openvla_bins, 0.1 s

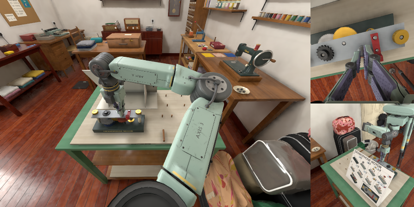R -176 38 565, 2 70 72, 97 15 -17, 6. Camera 1314, 0 -74 -67

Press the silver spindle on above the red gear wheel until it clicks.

128 128 128 128 128 128 0
